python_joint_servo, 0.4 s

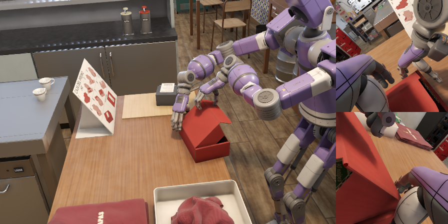R joints 74 46 -68 77 -91 48 154, 554 -187 884, -6 8 -99, 69 72 1, 96, tips 15 -12 123, 21 106 124, 4 106 125, -13 107 122. L joints 86 2 -80 100 25 -101 84, 460 -128 1001, 9 0 -100, -100 1 -9, 65, tips 15 -7 124, 21 -87 125, 4 -86 126, -12 -87 122. Torso joints 486. Base. Camera 930 1112 1764, -19 -84 -52, -96 26 -6
right.servo_j([1.294, 0.807, -1.189, 1.350, -1.581, 0.830, 2.690])
right.gripper.move(0.096)
right.move_thumb(0.015, -0.012, 0.123)
right.move_index(0.021, 0.106, 0.124)
right.move_middle(0.004, 0.106, 0.125)
right.move_ring(-0.013, 0.107, 0.122)
left.servo_j([1.493, 0.032, -1.403, 1.747, 0.442, -1.765, 1.473])
left.gripper.move(0.065)
left.move_thumb(0.015, -0.007, 0.124)
left.move_index(0.021, -0.087, 0.125)
left.move_middle(0.004, -0.086, 0.126)
left.move_ring(-0.012, -0.087, 0.122)
torso.move(0.486)
base.move(0.000, 0.000, 0.000)

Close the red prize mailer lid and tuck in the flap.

right.servo_j([1.292, 0.807, -1.189, 1.349, -1.579, 0.830, 2.688])
right.move_ring(-0.012, 0.106, 0.122)
left.servo_j([1.442, 0.036, -1.446, 1.676, 0.377, -1.681, 1.483])
left.gripper.move(0.053)
left.move_thumb(0.015, -0.008, 0.124)
